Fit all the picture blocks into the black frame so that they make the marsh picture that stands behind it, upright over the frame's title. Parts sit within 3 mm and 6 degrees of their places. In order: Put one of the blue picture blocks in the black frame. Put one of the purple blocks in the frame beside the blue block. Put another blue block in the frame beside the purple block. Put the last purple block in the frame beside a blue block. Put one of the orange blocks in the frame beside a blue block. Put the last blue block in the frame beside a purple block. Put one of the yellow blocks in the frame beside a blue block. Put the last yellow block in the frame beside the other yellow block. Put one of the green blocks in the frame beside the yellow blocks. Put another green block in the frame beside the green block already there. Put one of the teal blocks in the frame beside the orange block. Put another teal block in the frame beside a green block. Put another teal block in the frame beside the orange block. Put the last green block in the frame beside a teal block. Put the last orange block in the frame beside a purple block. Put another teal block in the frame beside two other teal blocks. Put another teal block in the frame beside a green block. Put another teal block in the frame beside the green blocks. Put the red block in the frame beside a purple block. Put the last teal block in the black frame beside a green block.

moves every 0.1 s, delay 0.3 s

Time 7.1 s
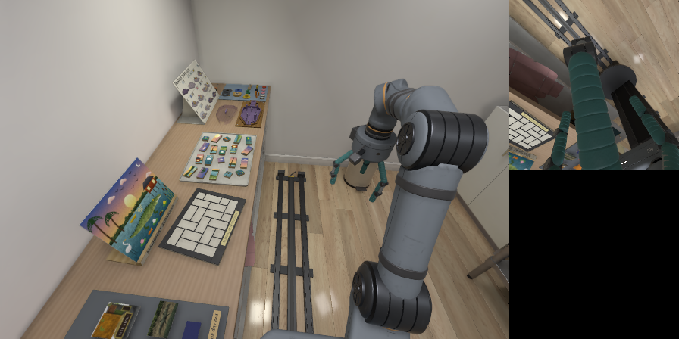C542 R579632377500600500599500486128e565549320

hold
B502500500
B506500500
B513500500
B520500500
B526500500
B533500499
B538500499
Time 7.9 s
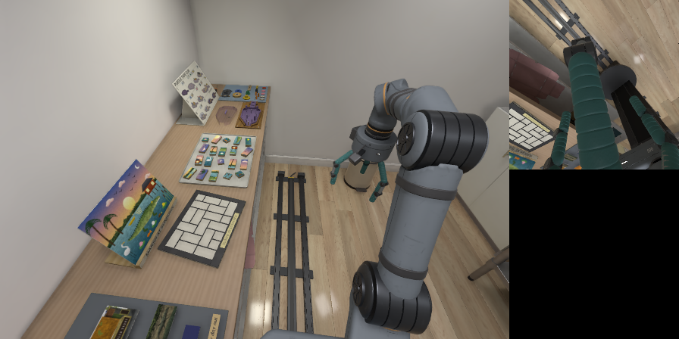C542 R579632377500600501599500486128e565549319

B544500499
B549500500
B554500500
B557500499
B561500499
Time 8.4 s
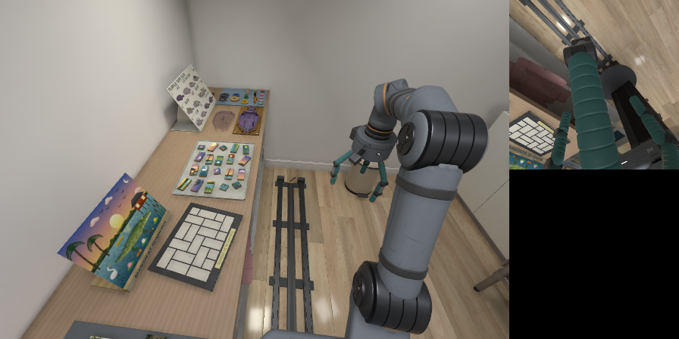C542 R579632377500600501599500486128e565549318

B564501499
B568501499
B570500499
B572500499
B573500499
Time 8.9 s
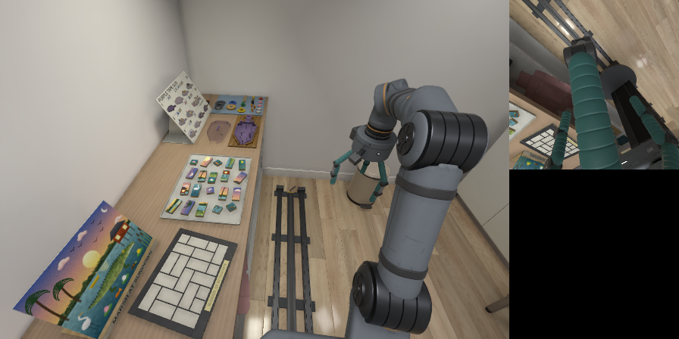C542 R579632377500600501599500486128e565549317

B574501499
B574501500
B572500500
B572501499
B570501499
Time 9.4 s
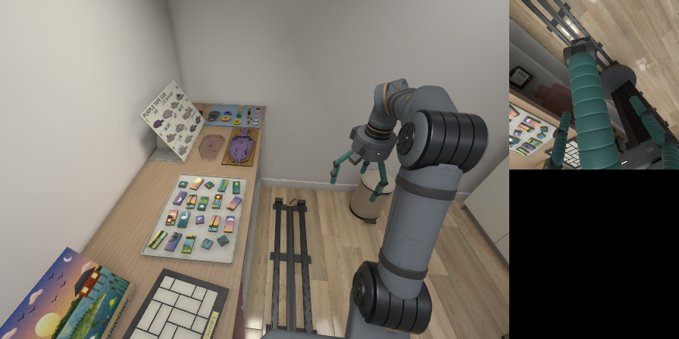C542 R579632377500600501599500486128e565549316

B568500499
B564501499
B561501499
B557500499
B553501499
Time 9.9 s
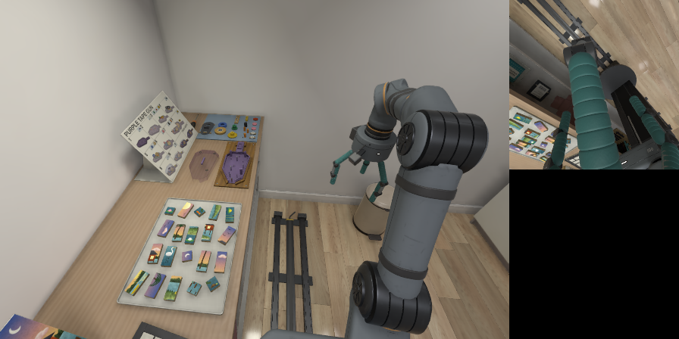C542 R579632377500600500599500486128e565549316

B548501500
B542500500
B536500500
B531501499
B525501499
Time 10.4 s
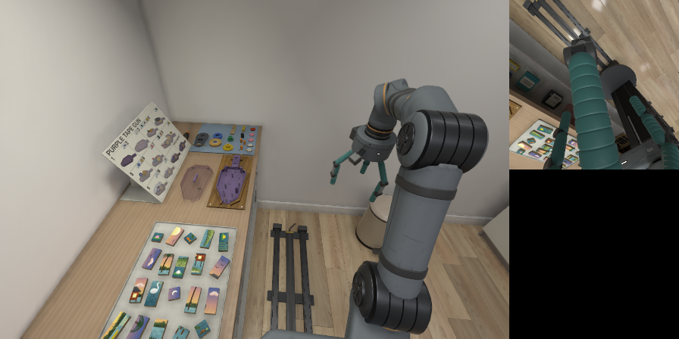C542 R579632377500600500599500486128e565549319

B518500500
B512500500
hold
B501500503
B500500508
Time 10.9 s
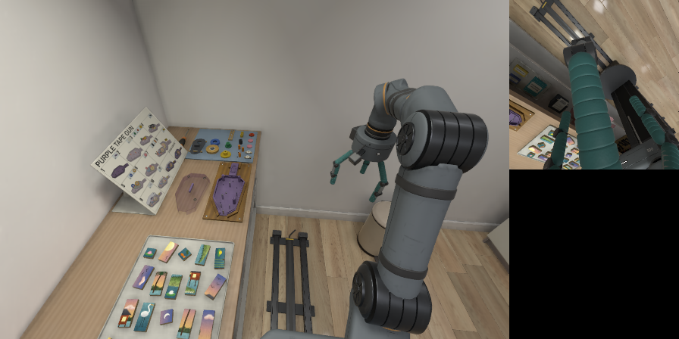C542 R579632377500600500599500486128e565549319

B500500515
B500500522
B500500529
B500500536
B500500542
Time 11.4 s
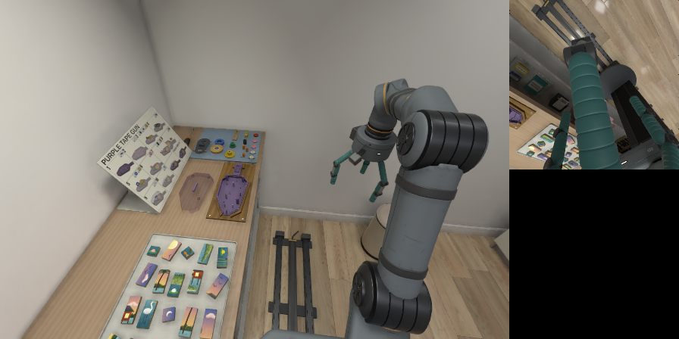C542 R579632377500600500599500486128e566549320

B500500548
B500500552
B500500558
B500500563
B500500568
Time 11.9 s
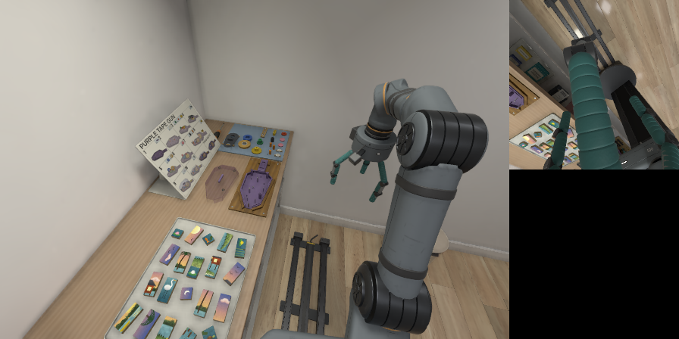C542 R579632377500600500599500486128e567549319

B500500572
B500500575
B500500578
B500500581
B500500582
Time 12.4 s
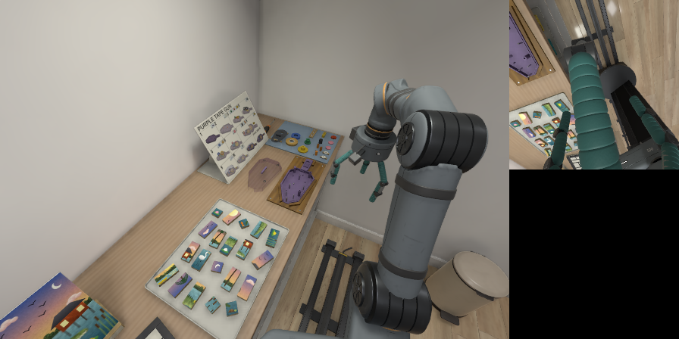C542 R579632377500600500599500486128e568549319

B500500584
B500500585
B500500586
B500500584
B500500584
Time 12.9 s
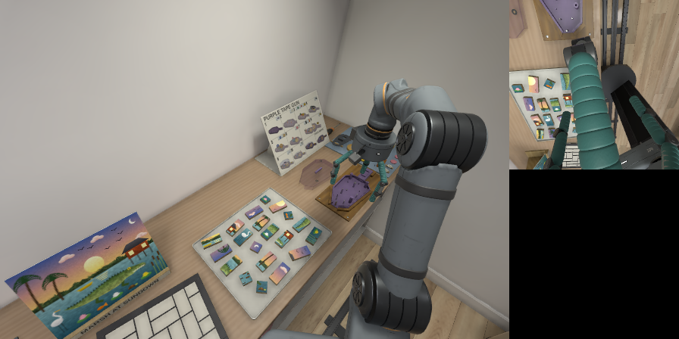C542 R579632377500600500599500486128e568549319

B500500582
B500500580
B500500577
B500500575
B500500571
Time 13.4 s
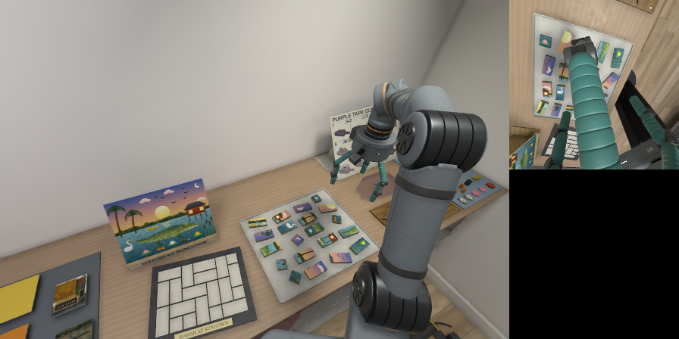C542 R579632377500600500599500486128e568549319

B500500568
B500500563
B500500558
B500500552
B500500546
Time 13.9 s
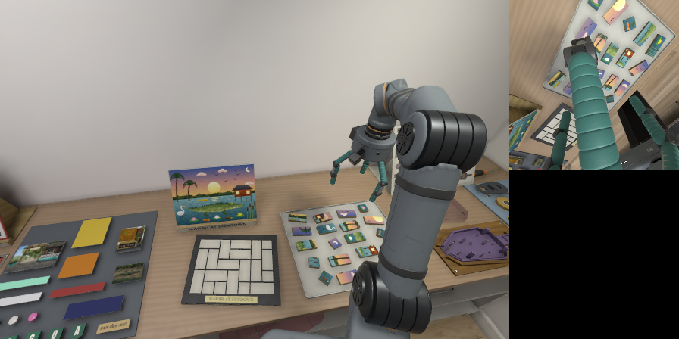C542 R579632377500600500599500486128e567549319

B500500540
B500500534
B500500527
B500500521
B500500514
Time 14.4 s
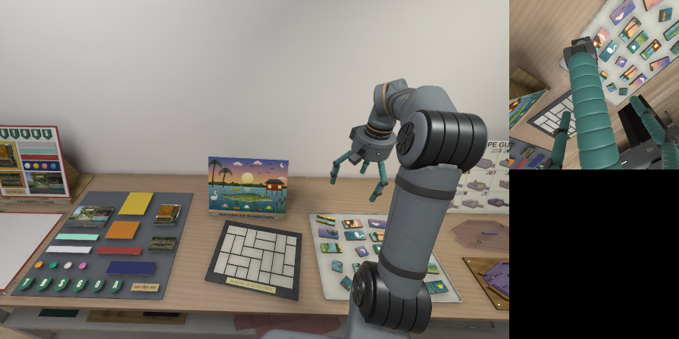C542 R579632377500600500599500486128e566549320

B500500507
hold
hold
R499502495500490500500
R498506490500480500460
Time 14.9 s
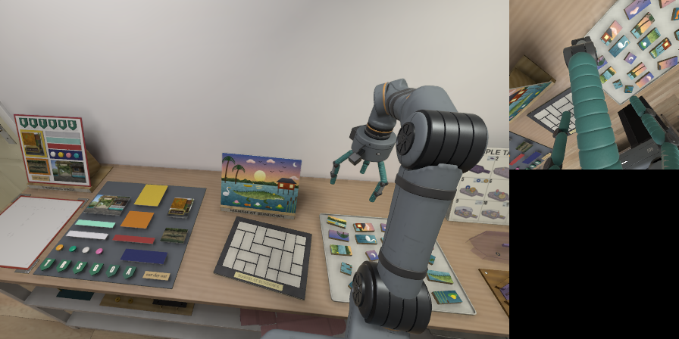C542 R579632377500600500599500486128e565549320

R497515486500473500460
R497527485500468500460
R497540487499465500460
R498550489499463500460
R499555493500462500460
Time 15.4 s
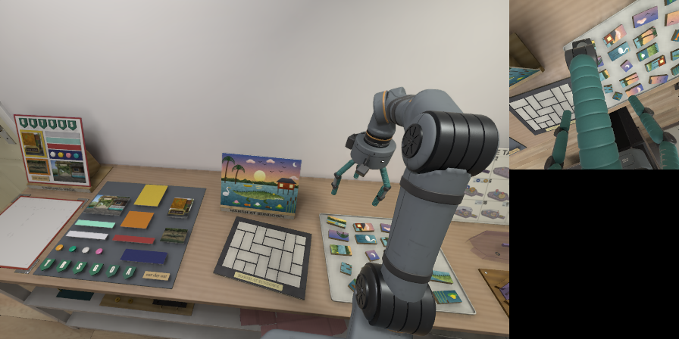C542 R578637373500600501598500518121e566548317

R499555495500462501463
R499551497500463501500
R500545498500466500500
R500536499501470500500
R500528500501476500500
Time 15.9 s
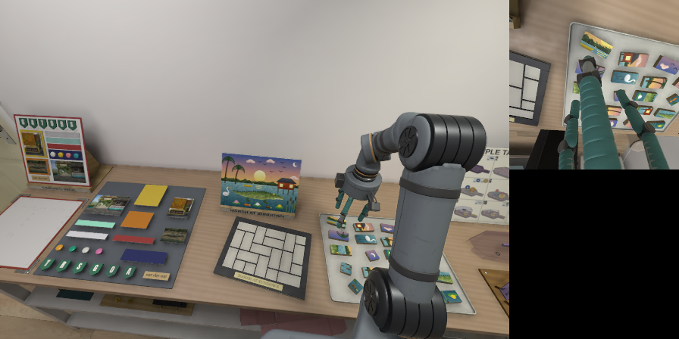C542 R577665368500600499563501577077e569552323

R500519500500487500500
R500512500500495500500
R500505501
hold
hold
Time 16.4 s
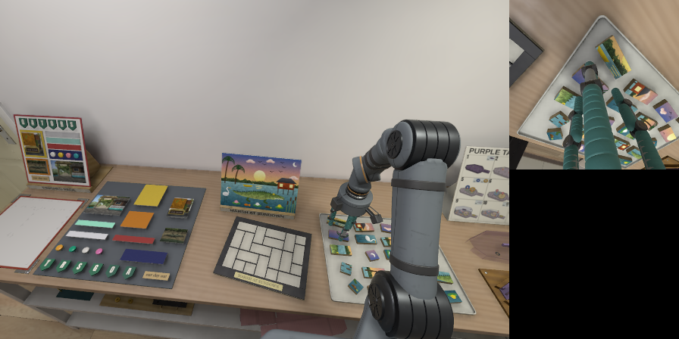C542 R577681367500600499526501597063e571560332

R500505500
R501510500500501500500
R501509499
R501506500
hold
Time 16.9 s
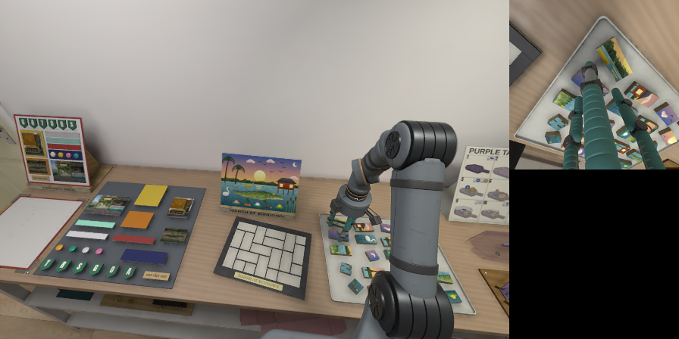C542 R577683368500600500526500597063e571561333

hold
R500500500500500500483
hold
hold
hold
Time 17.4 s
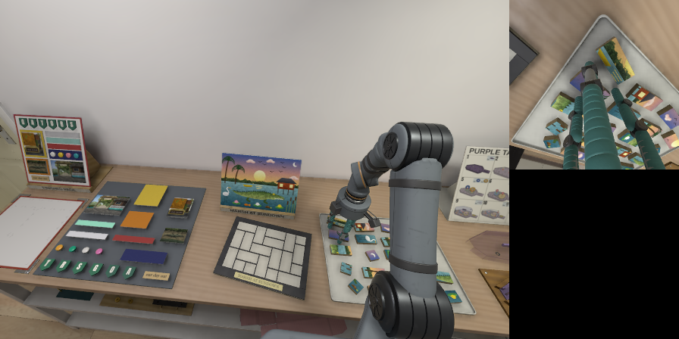C542 R577686368500600500526500596063e572563335

hold
hold
R500500500500500500496
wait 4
R500496500
R500492500500501500500
R498487500500505500500
R495482500500510500500
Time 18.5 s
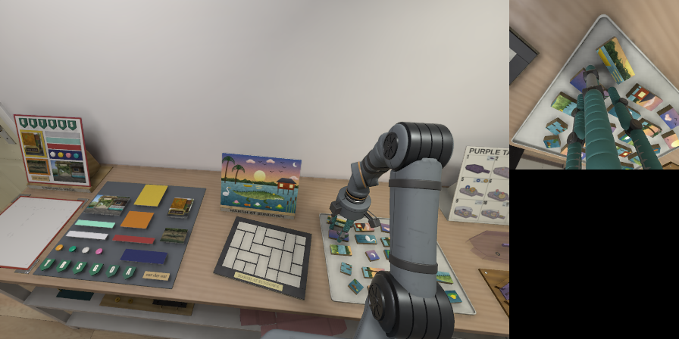C542 R577685367500600500526500596049e572562334

R486481501500518500500
R475483502500525500500
R465488503500530500500
R459492503500534500500
R457496503500538500500
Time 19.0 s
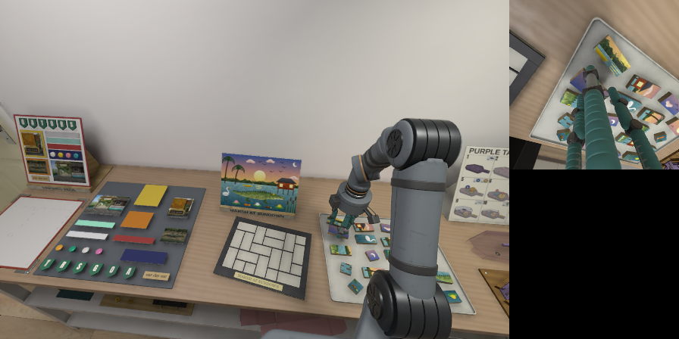C542 R575678368500600500541500591049e569558331

R456498503500541500500
R456500503500542500500
R456500503500544501500
R456500503500545501500
R456500503500546500500
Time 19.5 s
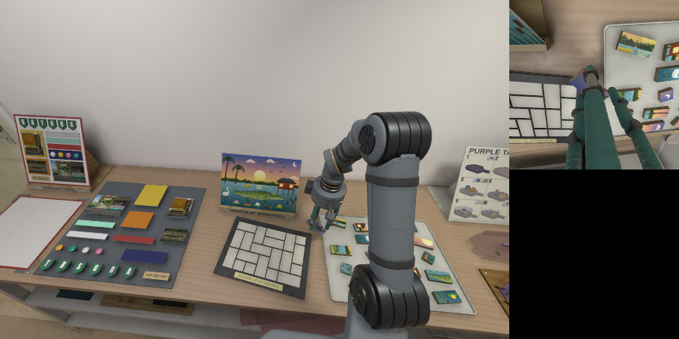C542 R553674370501600500588499547049e554555332

R456500503501546500500
R456500504501547500500
R456500503501547500500
R457500503500545500500
R456500503500544500500
